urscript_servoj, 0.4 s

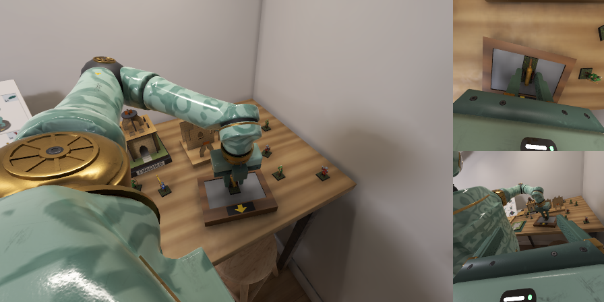R joints 34 44 -6 126 -73 86 -62, 353 -135 1144, -18 98 -7, 98 17 -12, 110. L joints 85 78 -90 138 -144 107 95, 350 337 897, 7 14 -99, 93 -38 1, 28. Torso joints 289. Base. Head 55 43. Camera 134 68 1329, 42 59 -68, 81 -58 0
servoj([0.5967, 0.7738, -0.0983, 2.1945, -1.2740, 1.4972, -1.0782]) # right
rq_move(0) # right
servoj([1.4820, 1.3624, -1.5657, 2.4024, -2.5100, 1.8629, 1.6566]) # left
rq_move(191) # left
set_torso([0.289])
set_base([0.000, 0.000, 0.0000])
set_head([0.9513, 0.7531])

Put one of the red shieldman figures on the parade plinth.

servoj([0.5973, 0.7735, -0.0990, 2.1956, -1.2747, 1.4962, -1.0766]) # right
servoj([1.6401, 1.4378, -1.4391, 2.3910, -2.3839, 2.0812, 1.5065]) # left
set_base([0.000, 0.000, -0.0002])
